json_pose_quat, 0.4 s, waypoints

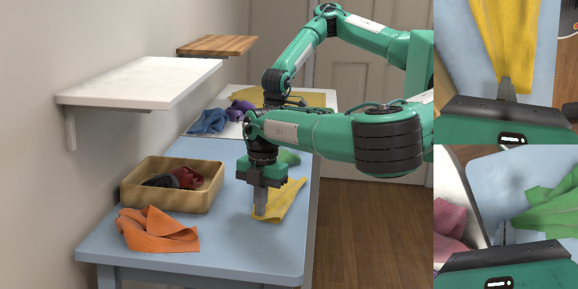R 523 -214 815, 0 -7 -100, 1 100 -7, 2. L 498 307 815, 0 -1 -100, -94 34 -1, 0. Base. Camera 376 1408 1328, 19 -93 -31, -98 -21 1
{"right": {"position": [0.523, -0.214, 0.815], "rotation": [0.003, 0.003, 0.999, -0.036], "gripper": 0.002}, "left": {"position": [0.498, 0.307, 0.815], "rotation": [0.000, -0.573, 0.819, -0.004], "gripper": 0.000}, "base": [0.000, 0.000, 0.000]}

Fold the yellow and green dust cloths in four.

{"right": {"position": [0.523, -0.215, 0.810], "rotation": [0.001, 0.004, 0.999, -0.038], "gripper": 0.005}, "left": {"position": [0.498, 0.330, 0.809], "rotation": [0.001, -0.574, 0.819, 0.001]}}
